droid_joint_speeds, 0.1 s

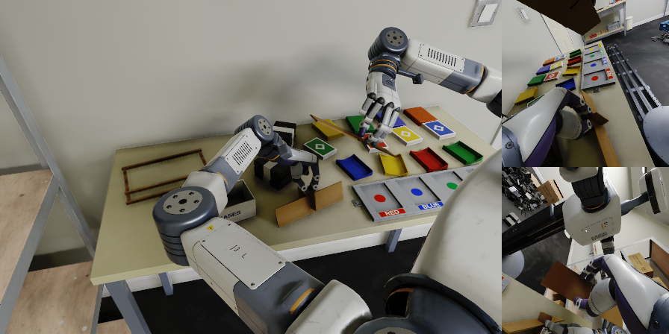R joints 66 68 -52 107 146 -93 -104, 385 -221 242, 6 54 -84, -79 54 30, 39, tips 15 19 124, 24 72 125, 6 75 125, -10 42 56, -22 41 51. L joints 80 5 -91 67 123 -65 -46, 472 -141 68, -31 -1 -95, 21 98 -8, 0, tips 16 -40 124, 25 -52 125, 8 -52 125, -10 -43 56, -22 -42 51. Torso joints 683. Base. Camera 69 378 671, 60 -49 -63, -65 -76 -3

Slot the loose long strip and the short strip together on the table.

[0.00, 0.00, 0.00, 0.00, 0.00, 0.00, 0.00, 0.74, 0.000, 0.000, 0.000, 0.000, 0.000, 0.000, 0.000, 0.000, 0.000, 0.000, 0.000, 0.000, 0.000, 0.000, 0.000, 0.02, 0.01, 0.01, 0.02, 0.00, -0.01, 0.02, 1.00, -0.010, 0.130, 0.060, 0.030, -0.050, 0.030, 0.029, -0.070, 0.051, 0.000, 0.000, 0.000, 0.000, 0.000, 0.000, 0.000, 0.000, 0.000, 0.00]
